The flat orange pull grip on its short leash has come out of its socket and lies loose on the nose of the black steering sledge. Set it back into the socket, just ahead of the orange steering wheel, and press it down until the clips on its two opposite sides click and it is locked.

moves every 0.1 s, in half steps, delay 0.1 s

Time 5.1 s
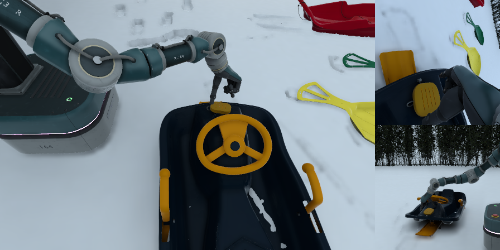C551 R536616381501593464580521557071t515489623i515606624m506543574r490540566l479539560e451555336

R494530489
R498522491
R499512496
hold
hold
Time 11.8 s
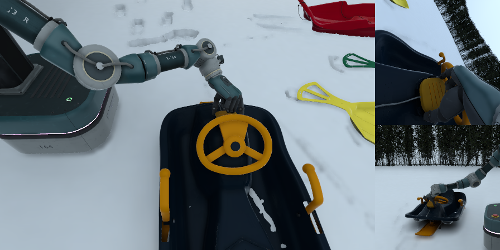C551 R537613358500591458582476448058t516498624i515597625m506545562r490543556l478541551e447561345

hold
R500498500500500500500
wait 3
Rt500522501i501479502
R498502500t500506501i500494501
R498504500t500499500i500501500
Rt500499500i500501500
Rt500499500i500501500
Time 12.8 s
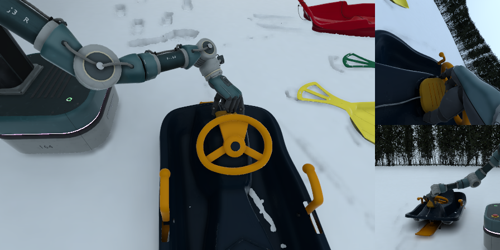C551 R537613358500591459582476447061t515496624i515599625m506545562r490543556l478541551e447561345

Rt500498500i500501500
Rt500495500i500504500m500499502r500499502l500499501
Rt500495499m500499506r500498504l500499503
Rt500496499i500502499m500500507r500497505l500499503
Rt500499500i501501500m500500506r500499506l501499505
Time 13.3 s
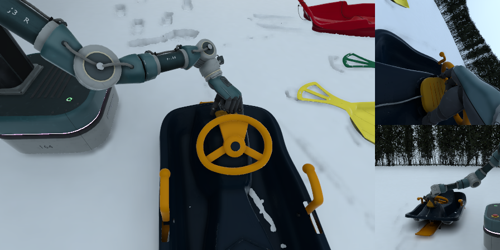C551 R537614358500591459582476448068t515491624i515604624m506544566r490541559l478540553e447561345

Rt500500501m500500506
Rr500500504l500500503
R498494502l500500502
R499484506i500499500m500500501r500500502l500500502
R498478510r500500501
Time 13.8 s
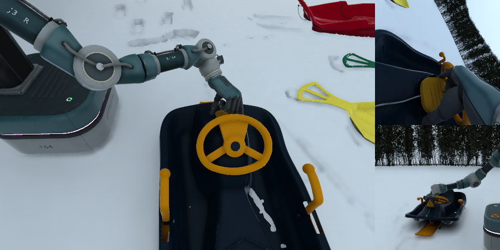C551 R537613358500591458582476448068t515491624i516605624m506544574r490540565l478540558e447561345

R493480513i500499500
R485488515l500499501
R470500526
R458510536i499504499
R454516541
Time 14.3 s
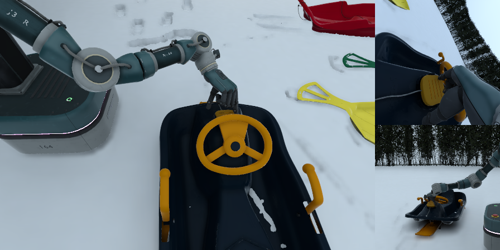C551 R532611363500591459582476448065t515491624i516599626m506544574r490540566l478539560e445563345

R458518534
R475514519
R491510502
R499508496
R499508494
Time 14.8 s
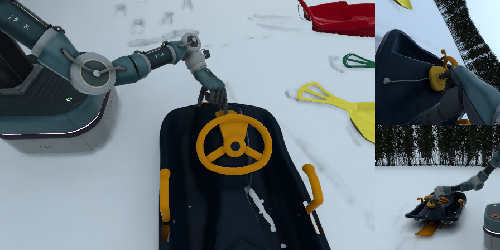C551 R525615368500591458582476448067t515491624i515602625m506544574r490540566l478539560e441567347

R500510492
R500514492
R499516494
R499516496i501499500
R496516497
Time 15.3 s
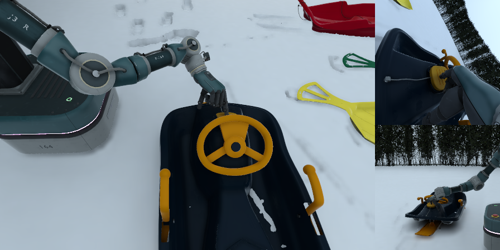C551 R526616367501591458582475448068t515491624i514605624m506544574r490540566l478539560e441567347

R496516497
Ri503495502
hold
Ri504494502
hold
R495510497i504493503
R493494503
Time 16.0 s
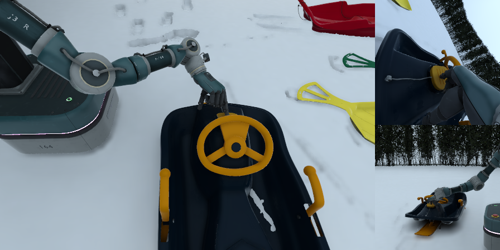C551 R526617367503590457581473448068t515491624i514605624m506544574r490540566l478539560e441567347

R492474509i504492503
R492446511
R492424511i499500500e513488484
R491418506i498504498
R488422499i498505498
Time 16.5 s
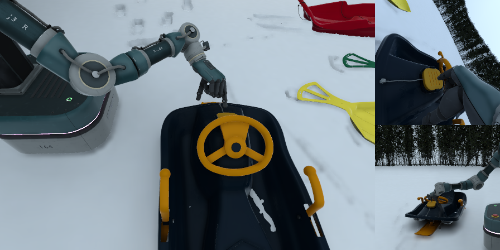C551 R524605370501591458582476448065t515491624i517598626m506544574r490540566l478539560e442566345

R488432498
R490450498
R495474497
hold
hold
